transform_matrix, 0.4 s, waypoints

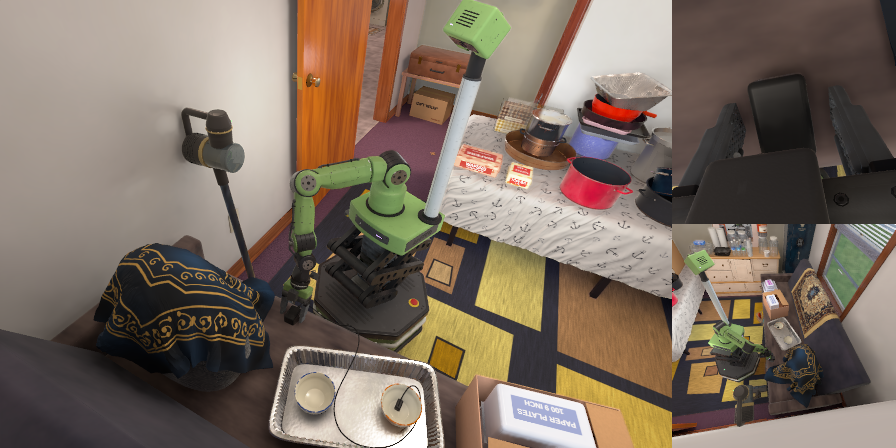R 477 24 24, 33 13 -93, 38 -93 0, 68. Camera 957 677 1133, -54 -54 -64, -75 66 7
matrix: 0.865 0.377 0.332 0.477 0.353 -0.926 0.134 0.024 0.358 0.002 -0.934 0.024; gripper: 0.068

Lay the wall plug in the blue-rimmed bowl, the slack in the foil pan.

matrix: 0.863 0.378 0.334 0.477 0.354 -0.926 0.133 0.024 0.359 0.004 -0.933 0.024; gripper: 0.018
